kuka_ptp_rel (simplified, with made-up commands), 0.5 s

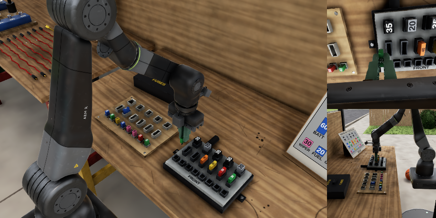R joints 0 29 99 1 52 0, 479 -64 104, 0 1 -100, -1 -100 -1, 8. Torso joints 449. Base. Camera -56 -493 795, 55 54 -64, 70 -72 -1

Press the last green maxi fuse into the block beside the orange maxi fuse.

PTP_REL {A1 6.24, A2 1.93, A3 -1.13, A4 0.02, A5 -0.77, A6 -6.26}
GRIP(0.0)
